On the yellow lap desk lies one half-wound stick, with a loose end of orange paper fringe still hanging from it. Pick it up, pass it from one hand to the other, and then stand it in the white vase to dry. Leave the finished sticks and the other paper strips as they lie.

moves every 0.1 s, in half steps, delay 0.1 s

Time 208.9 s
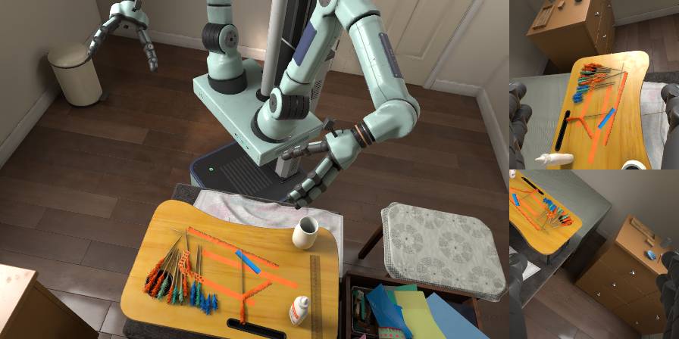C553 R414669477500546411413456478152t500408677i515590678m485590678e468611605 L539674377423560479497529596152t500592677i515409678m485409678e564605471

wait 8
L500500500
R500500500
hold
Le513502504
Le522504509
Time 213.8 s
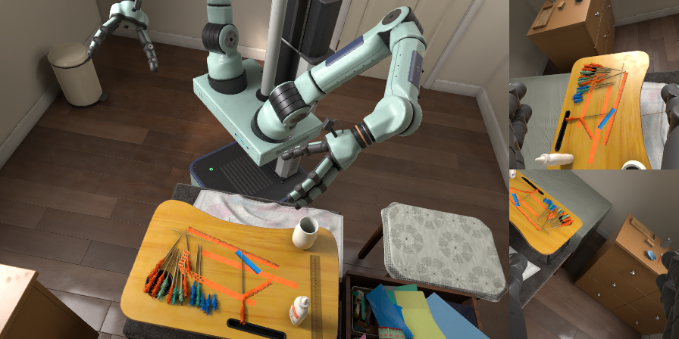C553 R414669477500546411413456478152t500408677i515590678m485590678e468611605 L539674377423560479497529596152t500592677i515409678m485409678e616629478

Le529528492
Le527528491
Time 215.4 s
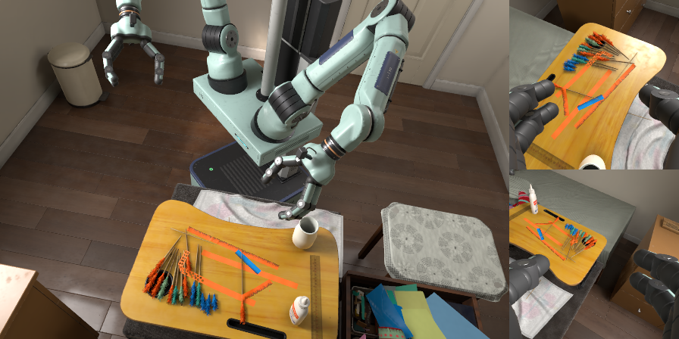C553 R429667451518549415405488473095t500436677i515554678m485554678e454609586 L532692371441575471456501590096t500564677i515446678m485446678e602619473

R559496440506498474500t500509500i500488500m500488500 L480544481516466495500t500491500i500512489m500512489
R560496438506496474500t500509500i500488500m500488500 L481544479515464496500t500491500i500511485m500511485
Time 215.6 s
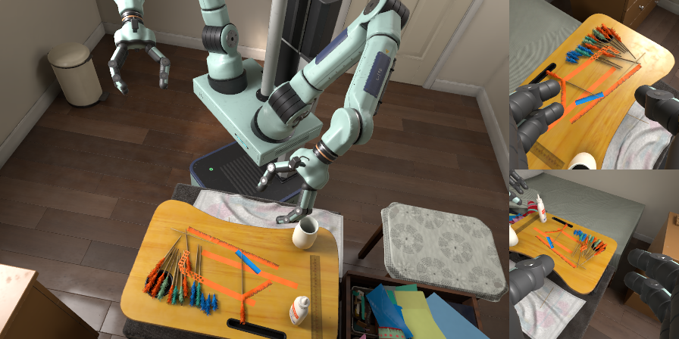C553 R435667444523549416404498472083t500442677i515548678m485548678e452609581 L531697369446579469445496584083t500559676i515453677m485453677e596616471

R556494436508496475500t500509500i500488500m500488500 L482544482513464495500t500490498i500510487m500510487
R553494433508498475500t500510500i500488500m500488500 L480544486513464495500t500490493i500509493m500509493
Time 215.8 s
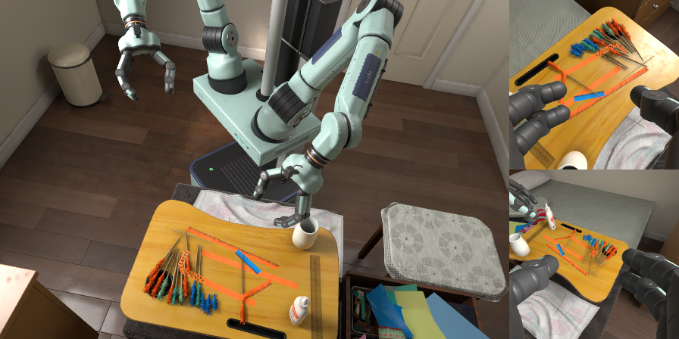C553 R442667438529549418405508471070t500447677i515540678m485540678e449609576 L529702367452581467435492575069t500553677i515462667m485462667e590613468

R554496431509498473500t500510500i500488500m500488500 L479544488513464495500t500489488i500510497m500510497e460488469
R553496430511498474500t500511500i500495500m500495500 L479544489513464495500t500490484i500506499m500506499
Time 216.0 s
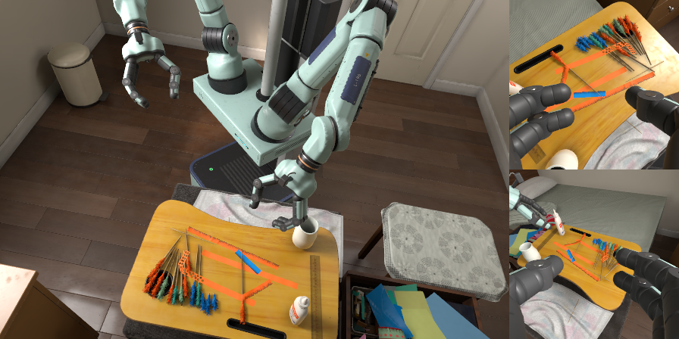C553 R447666431534549420406517470057t500453677i515533678m485533678e447609569 L527706365458584465425490566056t500546674i515468661m485468661e584611465

R550496431510496476500t500511500i500495500m500495500 L478542491511464496500t500490489i500505500m500505500
R547496432510496476500t500511500 L479542494508464497500t500491494i500505500m500505500
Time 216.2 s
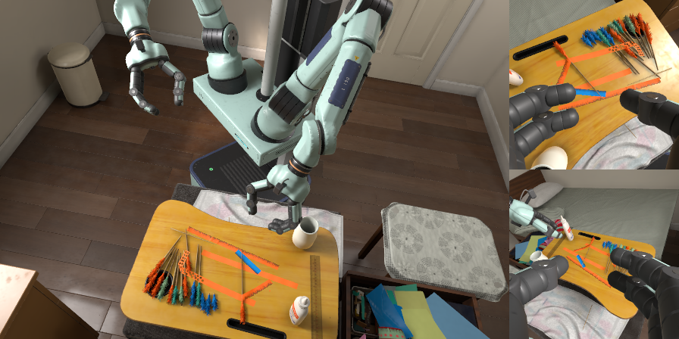C553 R453666423540548422408527470045t500460677i515527678m485527678e446610561 L525711364463586465418488555044t500539665i515473660m485473660e580610461

R545496435512498477500i500499500m500499500 L479540496508464497500t500492499
R544496439511498479500t500506498i500493498m500493498 L483538498508466497500t500494500
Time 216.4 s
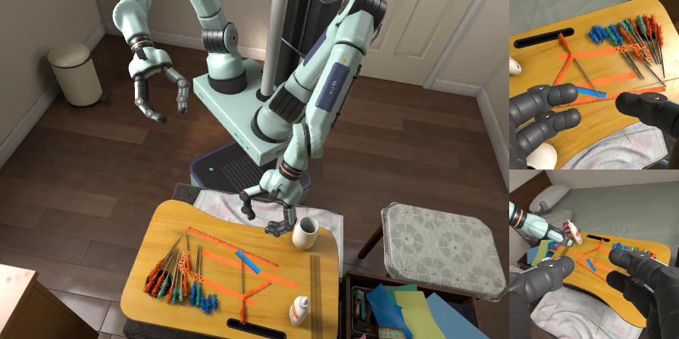C553 R458665416545548425412537470037t500467677i515526678m485526678e444612553 L523716363469588463411487544036t500533659i515475660m485475660e576609458

R541496444510498480500t500501500i500499500m500499500 L485534499505468498500t500495500
R539496444509498482500t500503500 L483536498505470498500t500498500
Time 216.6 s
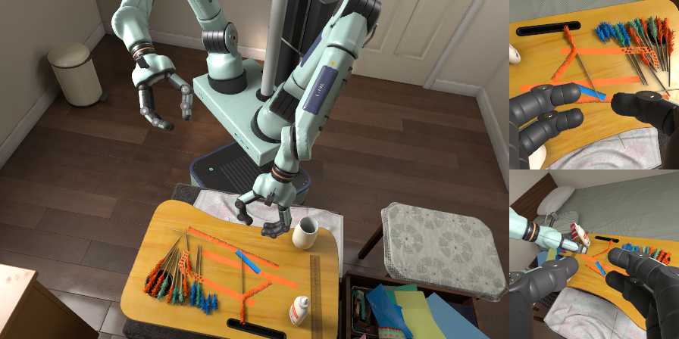C553 R463665410550547427415545472031t500470676i515524678m485524678e444613546 L521720363475589462406487532029t500529659i515477660m485477660e572609455

R542496438512498481500t500507498i500496499m500496499 L484544496508470497500t500496498i500503499m500503499
R546498434513498478500t500501500i500501500m500501500 L485554490512470495500t500498500i500499500m500499500
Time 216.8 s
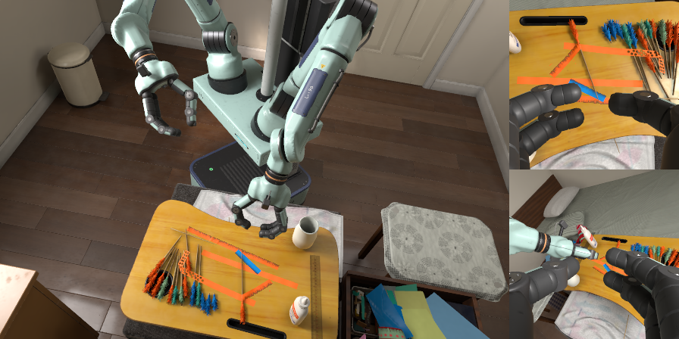C553 R468665404553547429419551473029t500471676i515523678m485523678e444615539 L519723363480590461403487521027t500527659i515478660m485478660e569609452

R545498433513498478500t500500501 L486566484516474495500t500498499i500501499m500501499
R542496438512496479500 L487572482519480494500t500499501i500499501m500499501
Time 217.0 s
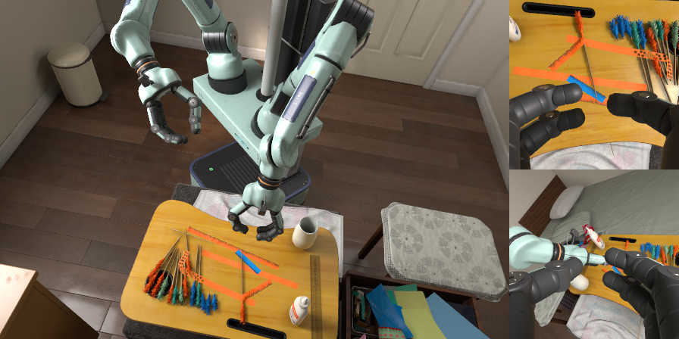C553 R473664397557546433423559475023t500475675i515521677m485521677e445618531 L518729362485592463401488510024t500525658i515479660m485479660e566610446

R538496445511496483500i500502501m500502501 L488574479521486493500i500499500m500499500
R533498456509498487500 L489572477521492493500
